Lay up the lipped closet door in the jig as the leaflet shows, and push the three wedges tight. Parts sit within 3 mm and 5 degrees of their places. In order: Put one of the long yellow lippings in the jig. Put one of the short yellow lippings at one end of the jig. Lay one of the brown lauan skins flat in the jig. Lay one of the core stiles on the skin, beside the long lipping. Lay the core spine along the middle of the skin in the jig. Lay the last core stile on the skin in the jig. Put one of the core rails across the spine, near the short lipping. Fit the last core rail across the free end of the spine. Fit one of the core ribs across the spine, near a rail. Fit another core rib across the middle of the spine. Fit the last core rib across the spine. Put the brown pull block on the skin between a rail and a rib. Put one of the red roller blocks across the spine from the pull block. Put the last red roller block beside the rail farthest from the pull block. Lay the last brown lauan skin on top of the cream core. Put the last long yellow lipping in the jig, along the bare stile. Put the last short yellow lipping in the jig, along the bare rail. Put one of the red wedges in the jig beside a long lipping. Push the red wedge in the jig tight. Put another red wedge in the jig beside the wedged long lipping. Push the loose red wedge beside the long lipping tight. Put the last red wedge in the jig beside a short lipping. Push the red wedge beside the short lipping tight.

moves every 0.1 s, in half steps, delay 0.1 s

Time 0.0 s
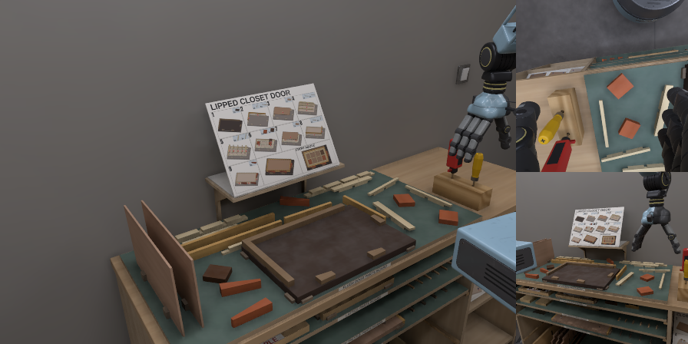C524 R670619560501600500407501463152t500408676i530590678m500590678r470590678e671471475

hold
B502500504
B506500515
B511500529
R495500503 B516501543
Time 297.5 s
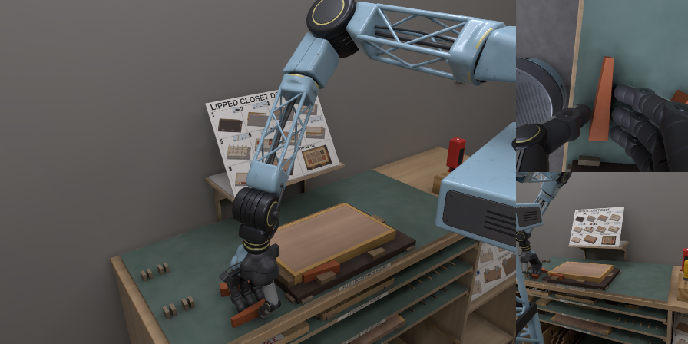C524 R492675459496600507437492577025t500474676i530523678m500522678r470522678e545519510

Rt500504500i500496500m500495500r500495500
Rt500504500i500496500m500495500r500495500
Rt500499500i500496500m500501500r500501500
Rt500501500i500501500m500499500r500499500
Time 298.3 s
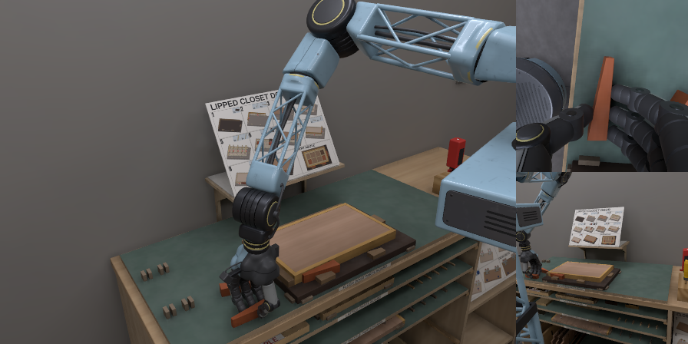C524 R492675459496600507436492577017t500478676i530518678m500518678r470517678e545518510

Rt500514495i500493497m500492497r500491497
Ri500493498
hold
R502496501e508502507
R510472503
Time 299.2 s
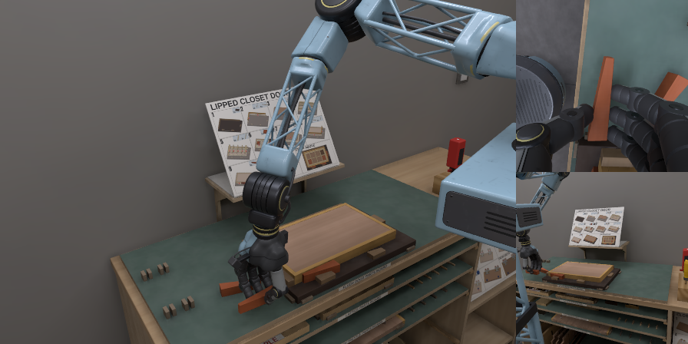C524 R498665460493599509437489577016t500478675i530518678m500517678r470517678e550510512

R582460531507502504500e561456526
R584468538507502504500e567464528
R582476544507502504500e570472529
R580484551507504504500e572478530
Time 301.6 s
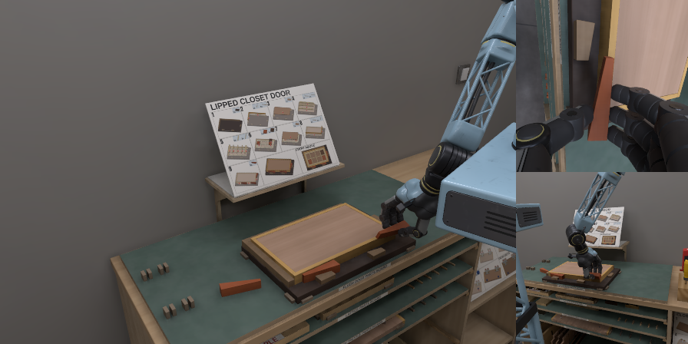C524 R595660519474587542453451573016t500478675i530518678m500517678r470517678e664502527

hold
hold
hold
hold
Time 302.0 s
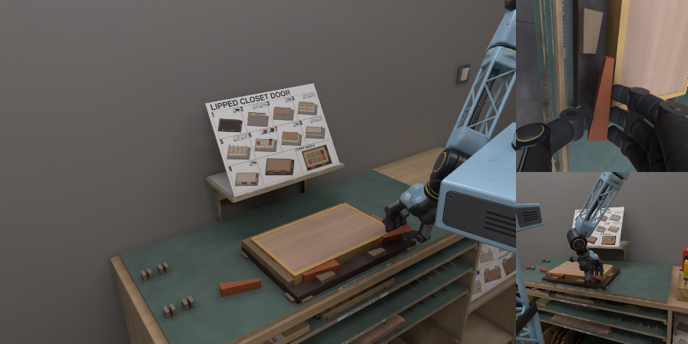C524 R598663520473586543453449572016t500478675i530518678m500517678r470517678e668507527

R500508500
R499516497500502500500
R499520497
R499518497t500511496i500495498m500494498r500493497
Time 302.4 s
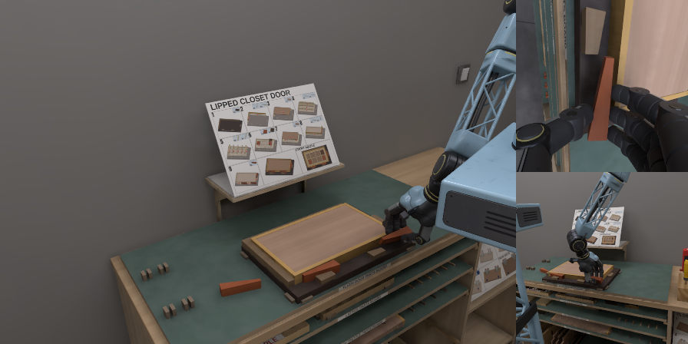C524 R597665520473586543454449573016t500478675i530518678m500517678r470517678e668509528

R501510498t500504499i500498499m500498499r500498499
R500504500t500499500i500501500m500501500r500501500
R500500500
Rt500499500i500501500m500501500r500501500
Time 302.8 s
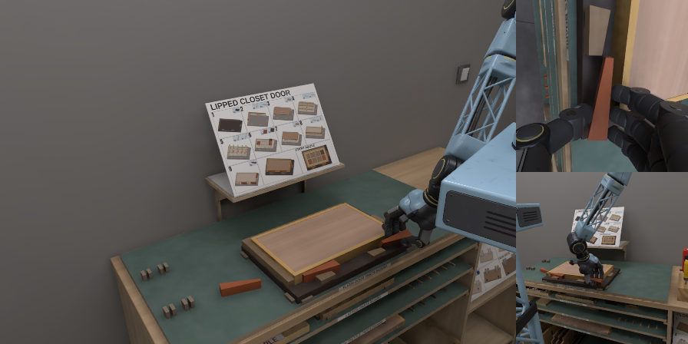C524 R597667519473586543454449573018t500477676i530519678m500518678r470518678e668512528

Ri500501500m500501500r500501500
Rt500497500i500503500m500503500r500503500
Rt500494500i500506500m500506500r500507500
hold
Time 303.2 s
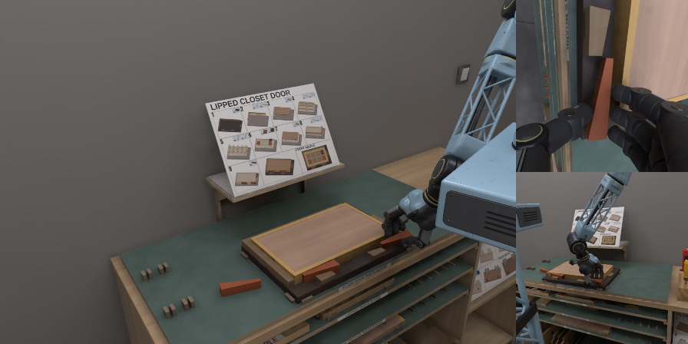C524 R597667519473586543454449573022t500475676i530520678m500520678r470520679e667512528

Rt500497500
Rt500500499m500502500
Rt500501500m500502500
hold
Rm500502500
Rm500502500
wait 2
R519494513502502501500t500497500i500504500m500506500r500503499e527492488
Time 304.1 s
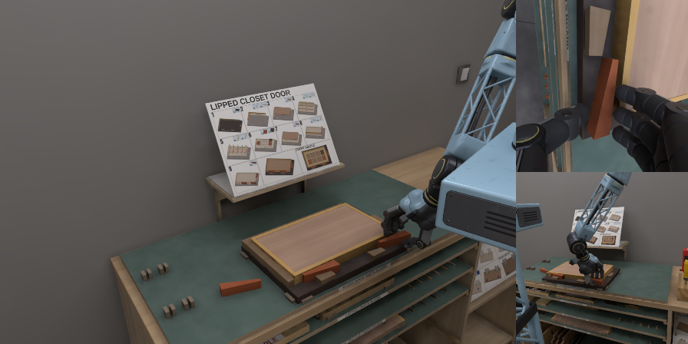C524 R597667519473586543454449573030t500472676i530525678m500525678r470526679e667512528

R538490525501502503500t500493500i500508500m500510500r500507499
R548490533m500508500
R543492537501500503500m500503500
R523496545
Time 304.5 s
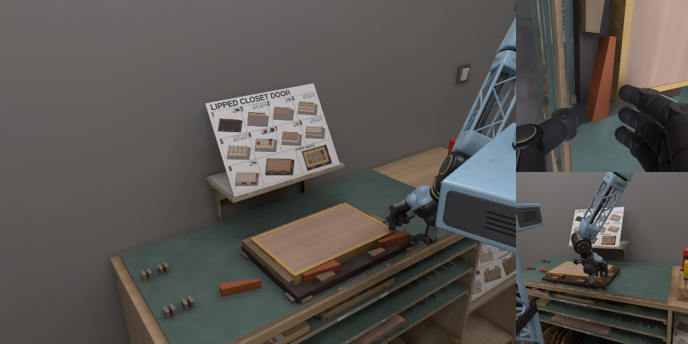C524 R604666524473586544455448573042t500467676i530531678m500533678r470531678e674508525

R502500545
R479502531e485498508
R462502513e474506515
R456502494e462510521
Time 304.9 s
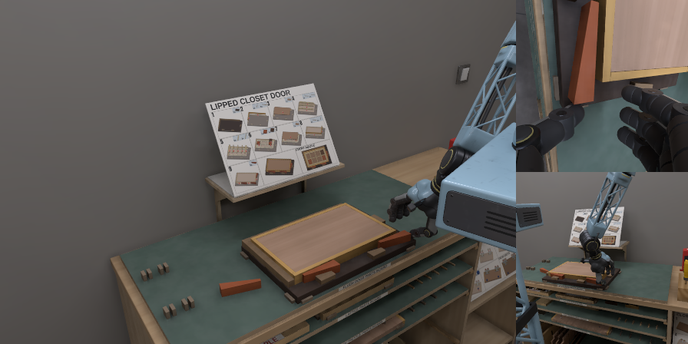C524 R605666532472585544455448572045t500465676i530533678m500533678r470533678e675505523

R454500481e460516520
R456500475
R458500474
R461502477
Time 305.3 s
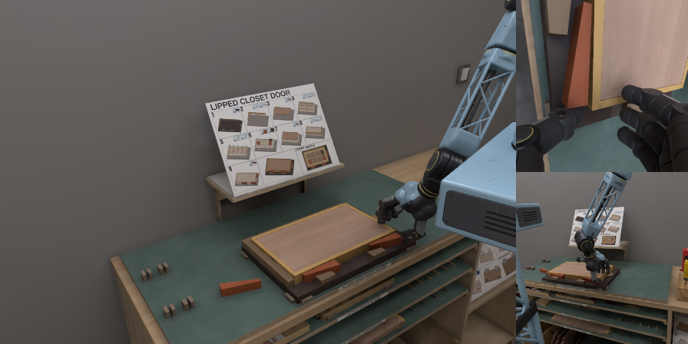C524 R596666529472585545455448572045t500465676i530533678m500533678r470533678e667508528

R464502480
R471502484
R477502486
R479502487e489514507
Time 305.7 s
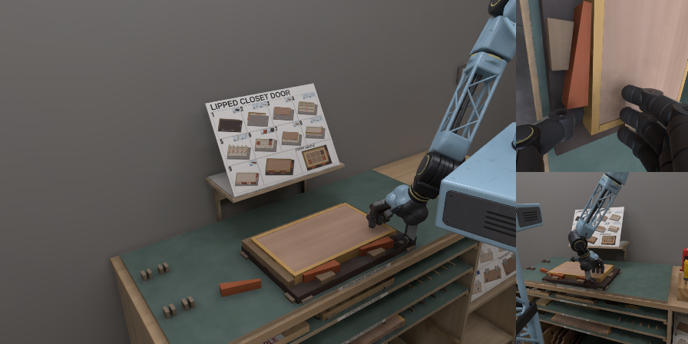C524 R588666525473585545455448572045t500465676i530533678m500533678r470533678e660511531

R482500490e490512505
R490500492
hold
hold
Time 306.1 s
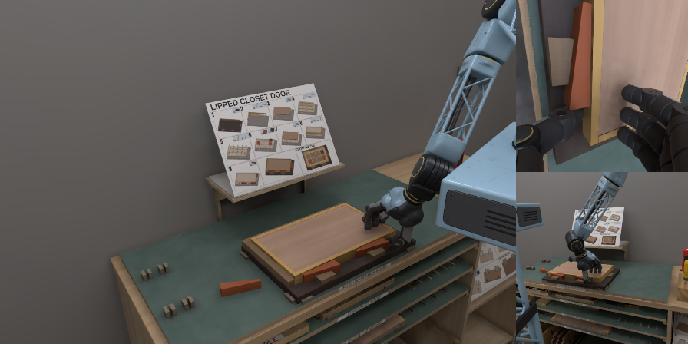C524 R585666523473585545455447572045t500465676i530533678m500533678r470533678e657513532

R497500497
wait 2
R506490502
R516480508497500501500t500502500i500499500m500499500r500499500
R520472515486496504500t500505500i500496500m500496500r500496500
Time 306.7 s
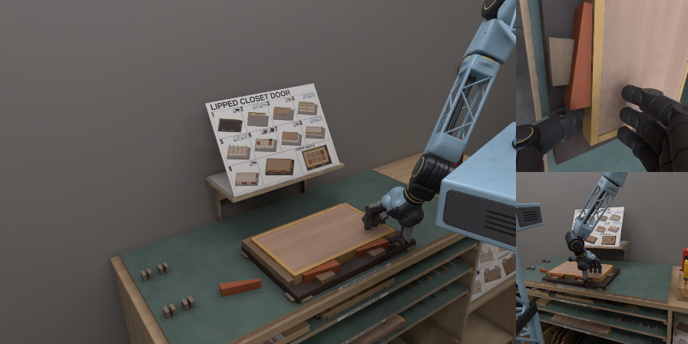C524 R586666524472585545455447572045t500465676i530533678m500533678r470533678e658512532

R518470521474490508500
R513476523467486510500t500505500i500496500m500496500r500496500
R510486522465484510500t500501500i500500501m500500501r500501500
R507492523463484509500t500505499i500498500m500498500r500498500
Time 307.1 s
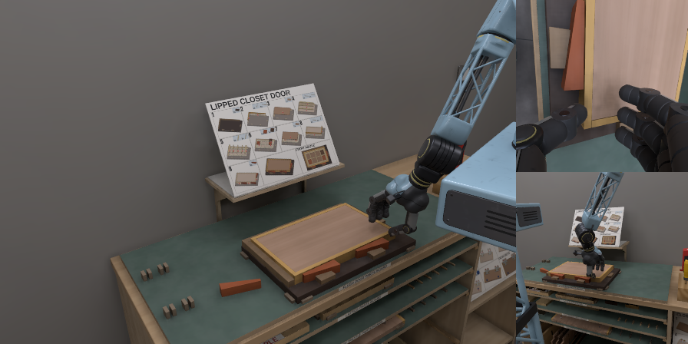C524 R589661527466589530452457576037t500470676i530529678m500529678r470529678e663497526

R507492523463484509500t500501500i500498500m500498500
R509492524463484511500t500504499r500498500
R509492524463484511500t500499500i500499500
R508494526461482510500m500499500r500499500
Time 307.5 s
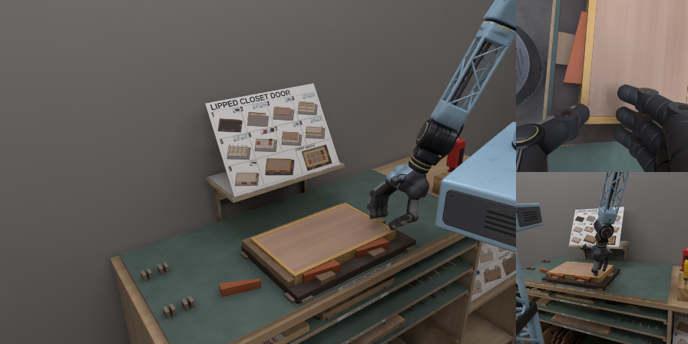C524 R590660530460592505446472579033t500472676i530528678m500528678r470528678e665491523

R506496527461482510500
R506496525461482510500
R507494523463482511500
R505496516472488508500e481538519
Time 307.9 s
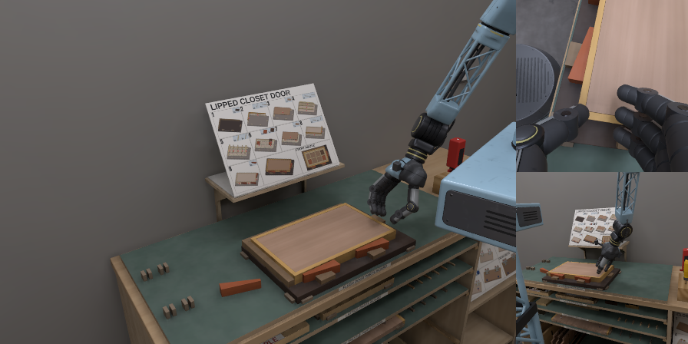C524 R592659535455584471436492577032t500471675i530527678m500527678r470527678e664496525

R501500509e488522511
R499500502497498501500e497506503
hold
hold
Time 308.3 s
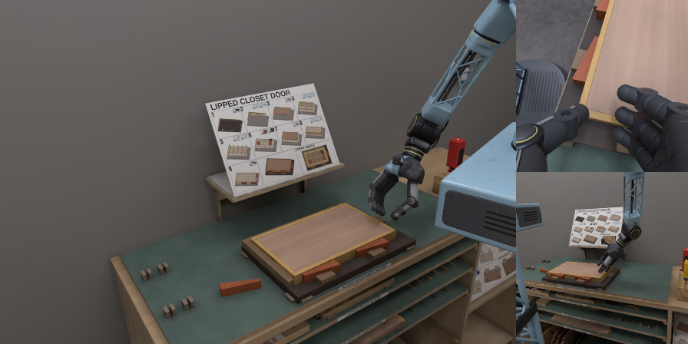C524 R593658537454579459432499573033t500471675i530527678m500527678r470527678e662501528

hold
hold
R478490489503486497500
R454482479506470496500
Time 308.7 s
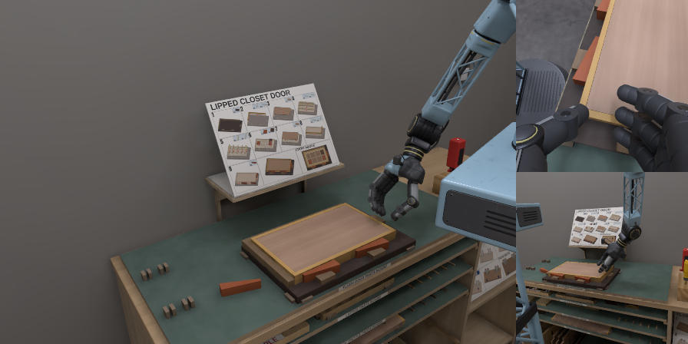C524 R593658537454578459432499573033t500471675i530527678m500527678r470527678e662501528

R435476472508460494500
R430474469511456493500
R423476464513450494500e395464506
R413480459515446494500
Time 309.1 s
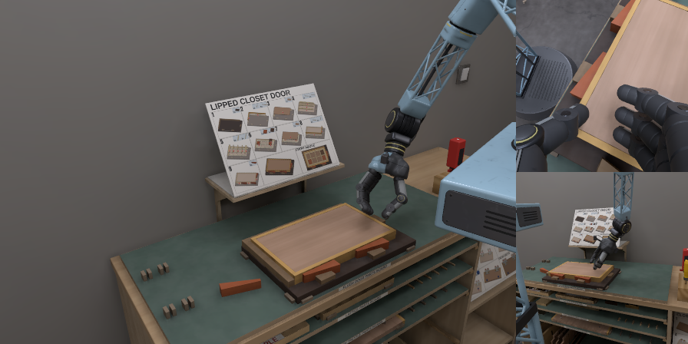C524 R581654532469583453415498553033t500471675i530527678m500527678r470527678e644494530

R413488459514446496500
R418494461513450498500
R419500459513450498500
R413502457515446499500
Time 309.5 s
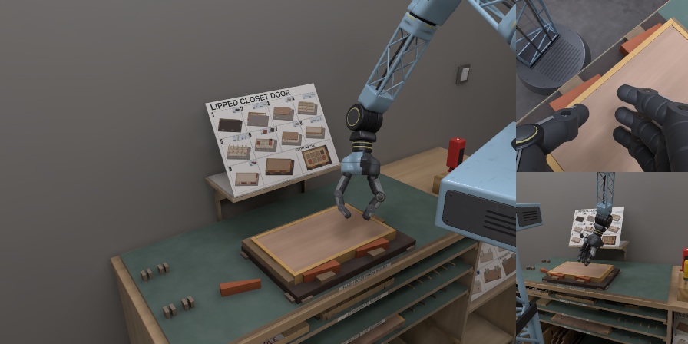C524 R564651523489588454401496516033t500471675i530527678m500527678r470527678e620488529

R409506456515446501500
R417506458514450502500
R421504459513448504500
R414504455513444506500
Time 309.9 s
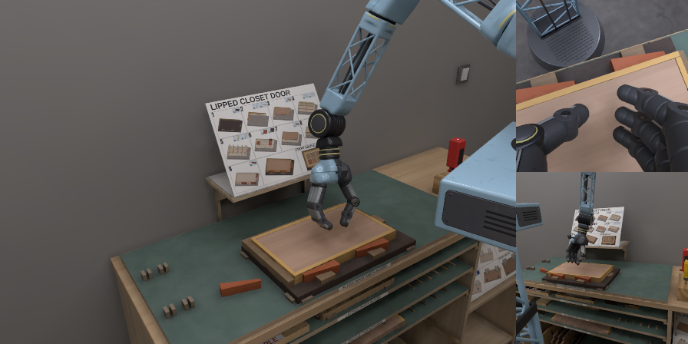C524 R546652514505592462403496477033t500471675i530527678m500527678r470527678e595486525

R410506454513444506500
R416506456512448508500
R419506457511448510500
R418506456511446510500
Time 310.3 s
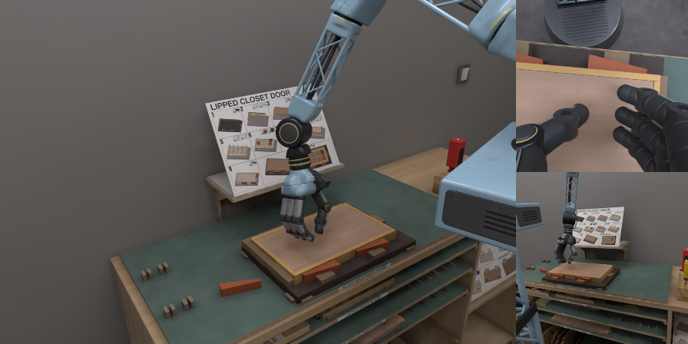C524 R528654505514596474420495440033t500471675i530527678m500527678r470527678e573486517

R414508455509444511500
R412510454508444513500
R417512458506446513500
R421514459506448513500
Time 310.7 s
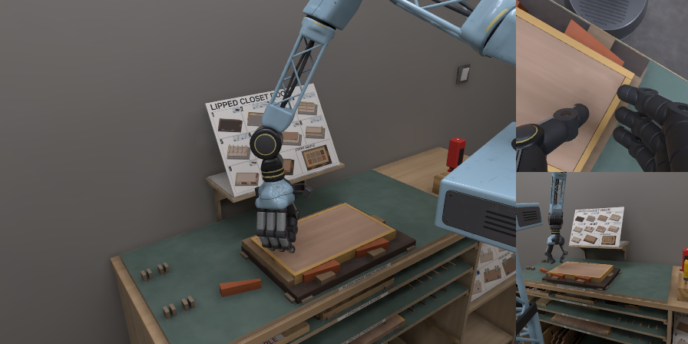C524 R510655496514598486452494413033t500471675i530527678m500527678r470527678e557487508

R419518459504446514500e457524477
R414520455501442515500
R419522459499446515500
R428522464499452515500
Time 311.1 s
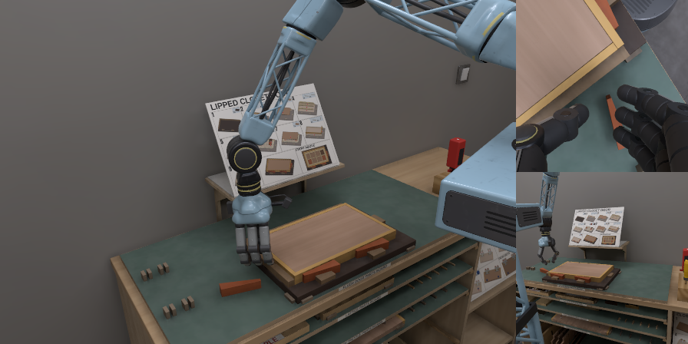C524 R492659487508599493492494401033t500471675i530527678m500527678r470527678e547493503

R440524470500458513500
R451526477501466511500
R470520484500480506500
R487508494499492504500
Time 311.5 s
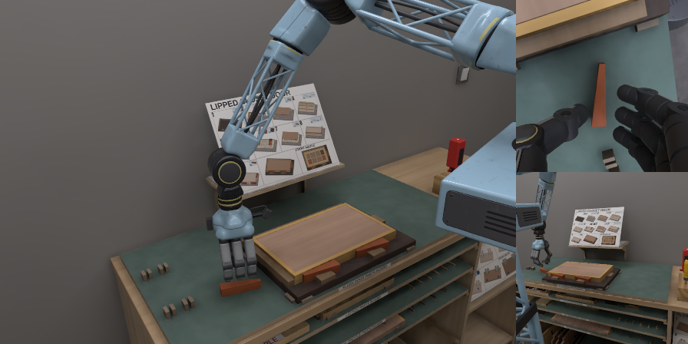C524 R478665480502600494524494403033t500471675i530527678m500527678r470527678e540501501

hold
R502498501
hold
hold
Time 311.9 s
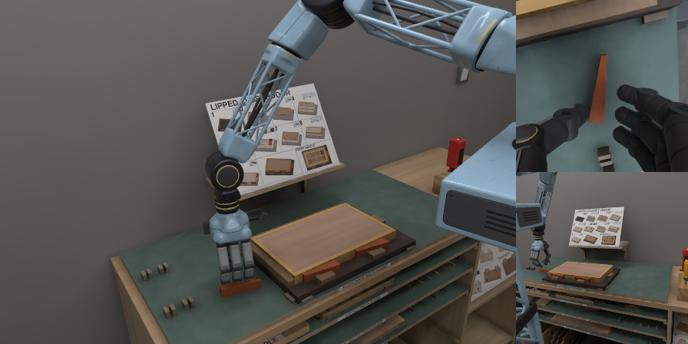C524 R476666480501600494528494404033t500471675i530527678m500527678r470527678e540502501

hold
hold
R502500501
R502500501
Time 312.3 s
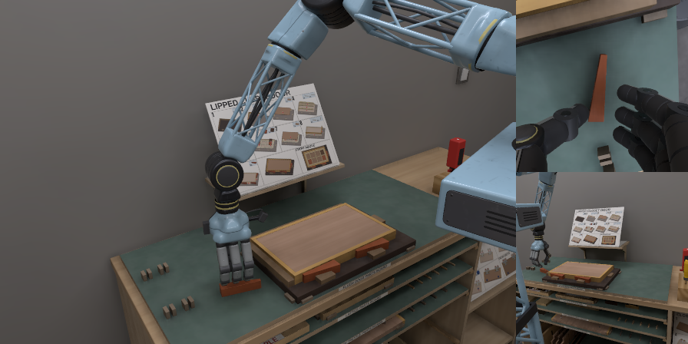C524 R476665479501600494528494404033t500471675i530527678m500527678r470527678e540502501

hold
hold
hold
R499524502
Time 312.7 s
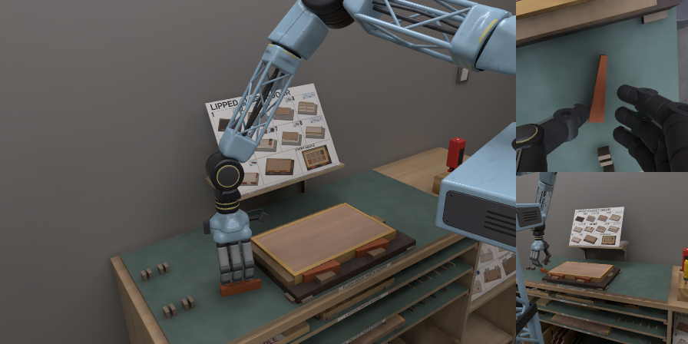C524 R476666480501600494528494404033t500471675i530527678m500527678r470527678e540502501

R501546504498498499500
R501552503
R499542502
R500524500
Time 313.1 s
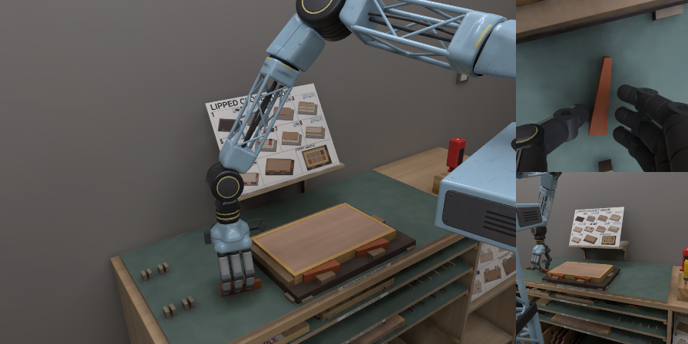C524 R476674480501600493529493405033t500471675i530527678m500527678r470527678e539509502

hold
hold
Rt500501500i500498500m500499500
Rt500504500i500495500m500495500r500496500
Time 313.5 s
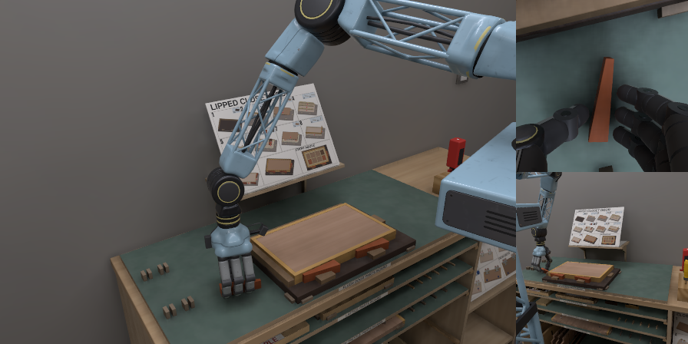C524 R476676480501600493529493404033t500471675i530527678m500527678r470527678e538511501

hold
Rt500504500i500495500m500495500
Rt500504500i500495500m500495500r500496500
Rt500504500i500495500m500495500r500496500
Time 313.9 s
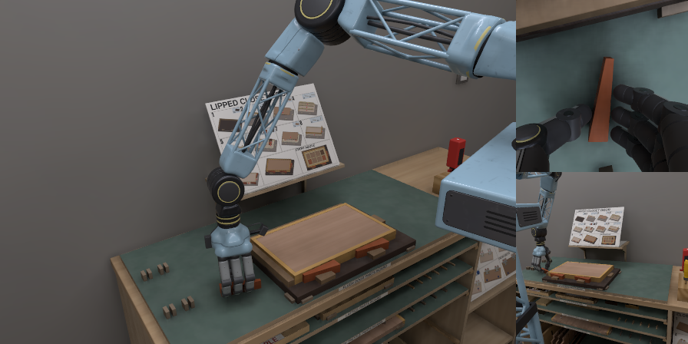C524 R476676480501600493529493404025t500475675i530523678m500522678r470523678e538511501

Rt500504500i500495500m500495500
Rt500504500i500495500m500495500r500496500
Rt500499501i500500499m500501500r500496501
Rt500499500i500501499
Rt500504499i500498499m500497499r500500499
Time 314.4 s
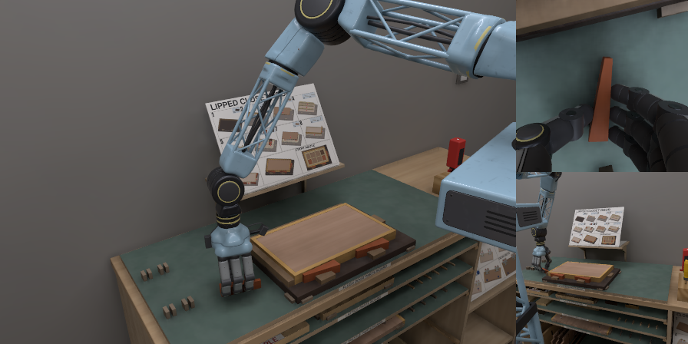C524 R476676480501600493529493404018t500477676i530518678m500518679r470519678e538511501

Rt500510496i500494499m500494498r500498498
Rt500515494i500491498m500491497r500495497
Rt500515495r500494498
Rt500514495
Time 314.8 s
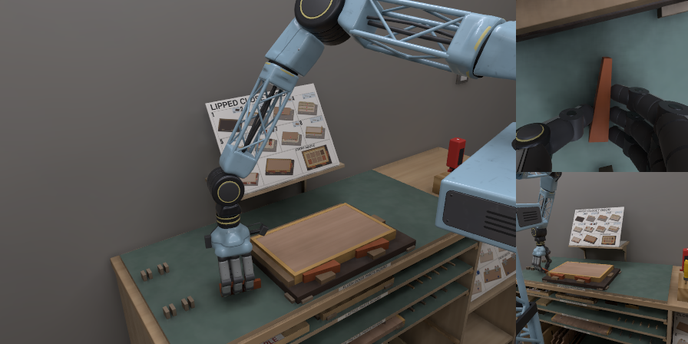C524 R476676480501600493529493404017t500478676i530517678m500518678r470519678e538511501

Rr500493498
hold
hold
R503470503500504500500
R508442509498508499500
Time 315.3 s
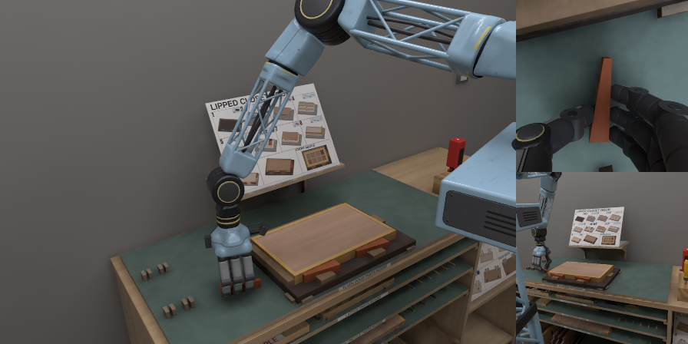C524 R476676480501600493529493404016t500479675i530517678m500518678r470519678e538511501

R514428521494516498500
R523432533490524497500
R535438547488530498500e579470553
R551448557488532498500e590476559
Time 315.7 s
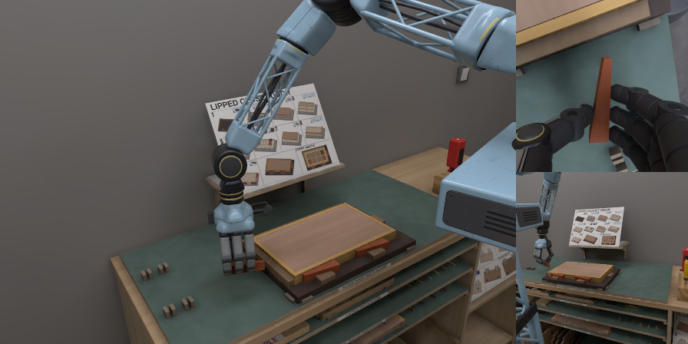C524 R479663484501599490517490402016t500479675i530517678m500518678r470519678e546501505

R560464562488530498500e588482554
R562478560489526501500
R568488562489524501500
R572490568490522499500
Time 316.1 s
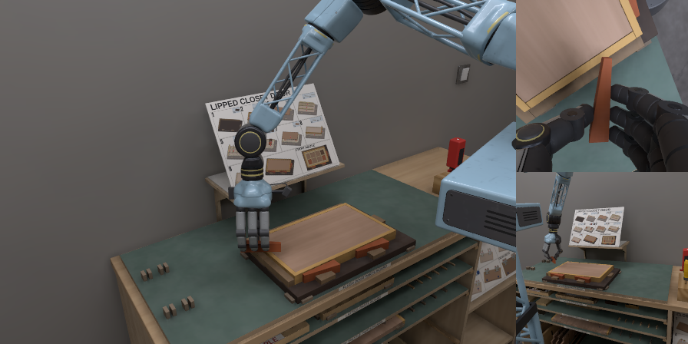C524 R492654498498598481494481402016t500479675i530517678m500518678r470519678e564496516

R579490572492524499500
R579494572491524501500
R573494566491522501500
R567496560493520502500
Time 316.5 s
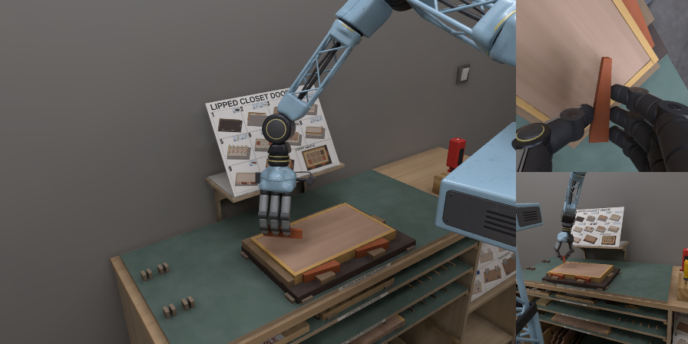C524 R507652511494597477479476405016t500479675i530517678m500518678r470519678e583495525

R570498563493520502500
R577498567491522501500
R583498574491524503500
R583498574492526504500
